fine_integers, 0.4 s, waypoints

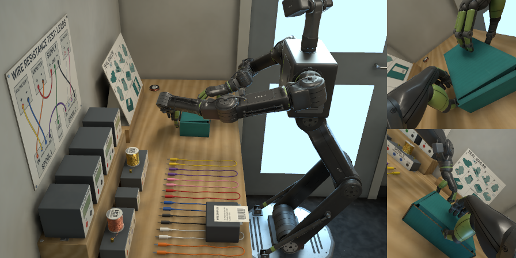R 431 -103 94, 40 3 -92, 91 10 40, 44, tips 15 17 124, 21 76 126, 4 76 126, -13 77 122, -27 79 109. L 564 -57 47, -11 -13 -99, 6 99 -14, 34, tips 15 -22 124, 21 -71 125, 4 -72 125, -13 -72 122, -28 -74 109. Base. Camera 449 1630 1051, 2 -85 -53, -100 -2 0
43083,-10281,9423,18890,21069,4239,4371,1488,1727,12416,2126,7603,12558,415,7594,12564,-1254,7681,12152,-2710,7889,10926,56412,-5673,4718,-1010,-30283,2029,3405,1468,-2247,12417,2091,-7126,12497,448,-7178,12475,-1267,-7187,12157,-2767,-7407,10899,0,0,0

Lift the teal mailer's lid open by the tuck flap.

44168,-10367,9424,18869,21031,4348,4356,1516,1788,12414,2126,7596,12560,390,7547,12563,-1256,7665,12149,-2718,7872,10927,56412,-5659,4708,-1008,-30281,2036,3429,1463,-2258,12416,2091,-7135,12495,451,-7183,12472,-1207,-7173,12114,-2758,-7460,10947,-4,8,0
